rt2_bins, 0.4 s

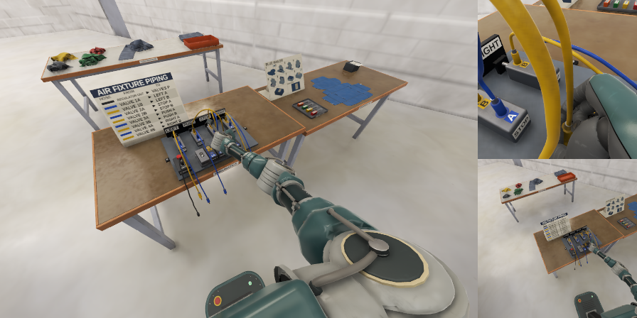R 787 -206 929, 61 21 -76, 33 -94 1, 0, tips 19 39 106, 20 48 107, 6 44 64, -10 41 57, -21 40 52. Base. Head -23 50. Camera 122 -31 1563, 59 -25 -77, -39 -92 0

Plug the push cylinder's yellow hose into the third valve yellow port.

0 129 128 121 128 128 128 253 128 130 127 128 127 126 128 128 128 128 130 127 128 129 127 128 128 128 128 128
